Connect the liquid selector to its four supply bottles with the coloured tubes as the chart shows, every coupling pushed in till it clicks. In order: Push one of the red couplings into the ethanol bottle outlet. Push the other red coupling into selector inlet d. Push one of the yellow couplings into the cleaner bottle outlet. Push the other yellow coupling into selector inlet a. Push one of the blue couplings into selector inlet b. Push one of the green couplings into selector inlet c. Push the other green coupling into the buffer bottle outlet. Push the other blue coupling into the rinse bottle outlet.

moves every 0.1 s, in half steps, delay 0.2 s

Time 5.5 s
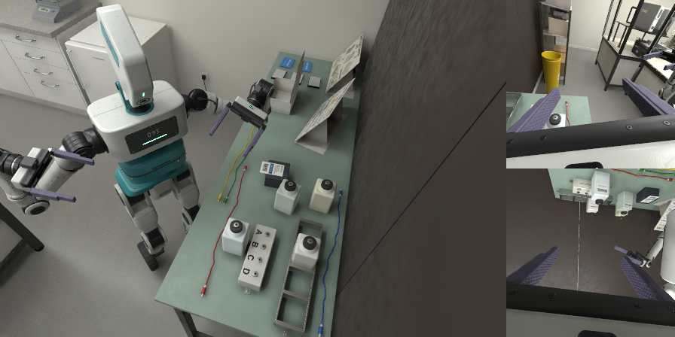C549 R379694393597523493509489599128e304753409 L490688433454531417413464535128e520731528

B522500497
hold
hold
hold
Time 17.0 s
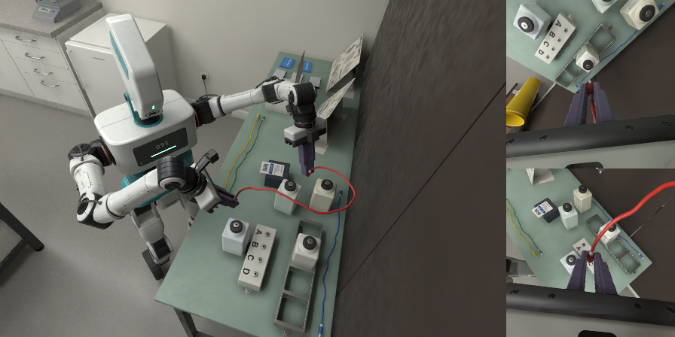C549 R496689377551581529549500413014e404682360 L556690410520594471583500556014e529668491

hold
hold
hold
hold
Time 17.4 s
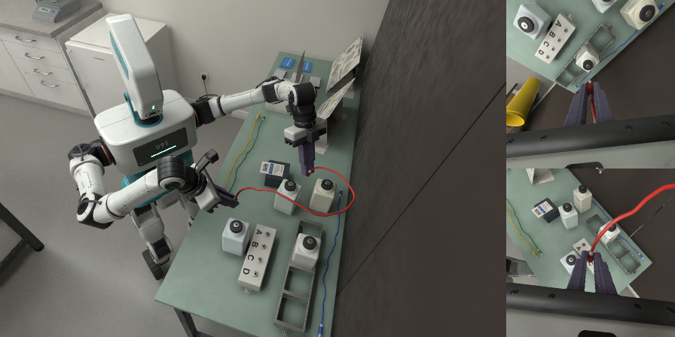C549 R496689377551581529549500413014e404682360 L556690410520594471583500556014e529668491

hold
hold
hold
hold
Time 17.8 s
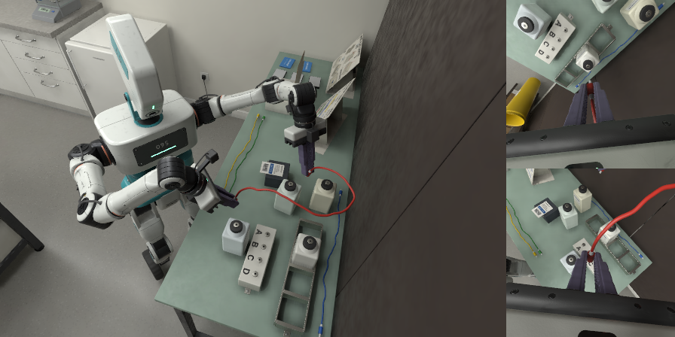C549 R496689377551581529549500413014e404682360 L556690410520594471583500556014e529668491

hold
hold
hold
hold
hold
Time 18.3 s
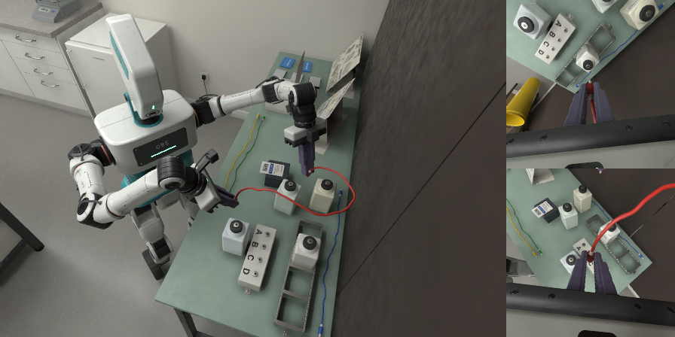C549 R496689377551581529549500413014e404682360 L556690410520594471583500556014e529668491

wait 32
R512530493504500495500 L505520493493498495500
R524562486508502491500 L507542484486498487500
R536582477515502487500 L513554474480498481500
R539588471521500484500 L517556465476498479500
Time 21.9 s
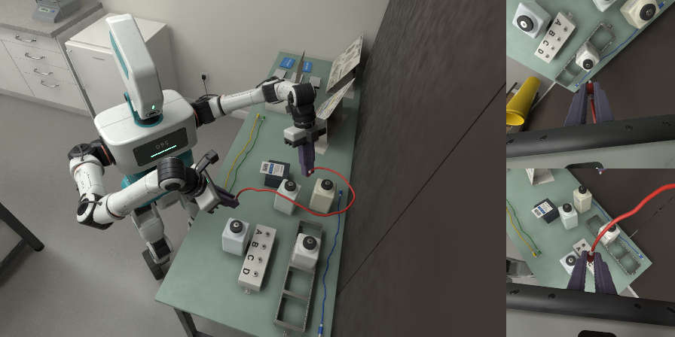C549 R497692377552580529548500413014e404684360 L556692409521593469583500556014e530669493

R534592467524502482500 L520556459476498479500e514536536
R528592464522502483500 L521558456476498479500e510532526
R522596467519502485500 L521560456478500482500
R522600474513504486500 L522564458483502487500
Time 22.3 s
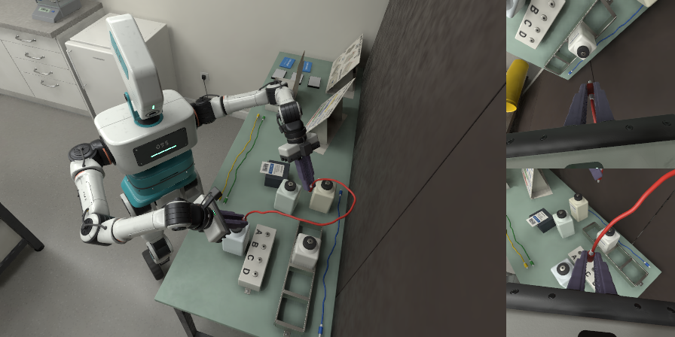C549 R505711371561569540548508413014e401703356 L560704402536582456581496558014e534678501

R522602478506506490500 L522568462491504496500
R523604480498506492500 L518570467500506504500
R525606483491508496500 L514572469506506510500
R527608487487508498500 L512574472507506512500
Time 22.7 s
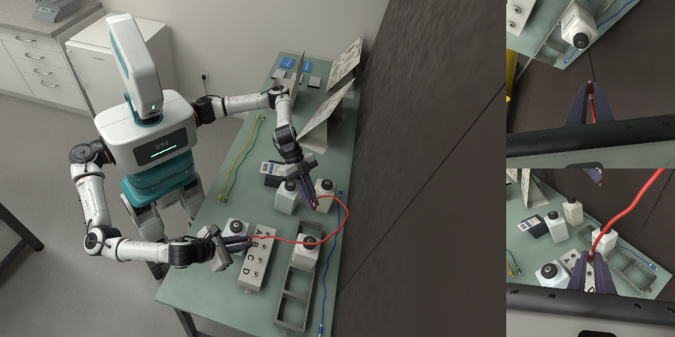C549 R510733365568558545547513413014e397720356 L565718393543573446581495558014e536685503

R525608491484508500500 L510572481506506510500
R518604495485508502500 L508568486505504509500
R510588497489506501500 L506562490504502507500
R505572497 L502552492
